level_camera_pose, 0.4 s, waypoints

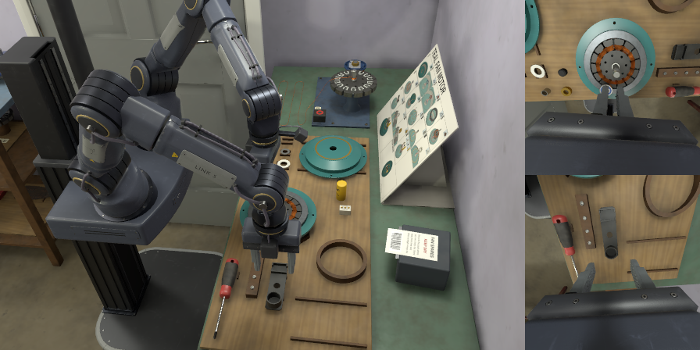R -28 817 640, 0 100 0, 99 0 -15, 60. L -39 810 904, 0 100 0, -27 0 -96, 13. Base. Camera 958, -4 66 75, 100 6 0
R493704410500600500599500485060 L490703476500600500473500404013 B500500500

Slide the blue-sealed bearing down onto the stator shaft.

R493704410500600500599500484060 L481716482500600500454500411052
